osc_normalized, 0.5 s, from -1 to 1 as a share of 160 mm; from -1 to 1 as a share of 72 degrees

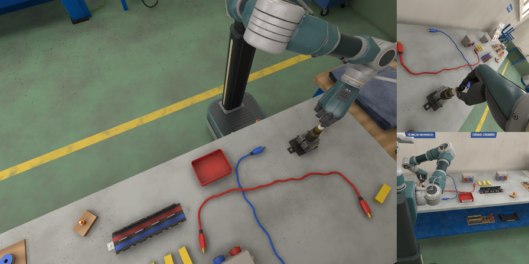R 516 -79 1005, 0 -1 -100, 47 -88 1, 1, tips 15 35 124, 16 57 125, 7 45 63, -10 43 56, -22 42 51. Base. Camera 668 -575 1608, -43 16 -89, 41 91 -3

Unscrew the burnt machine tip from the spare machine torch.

[0.021, 0.002, 0.000, -0.002, 0.006, 0.817, 1.00, 0.000, 0.000, 0.000, 0.000, 0.000, 0.000, 0.000, 0.000, 0.000, 0.000, 0.000, 0.000, 0.000, 0.000, 0.000, 0.000, 0.000, 0.000]
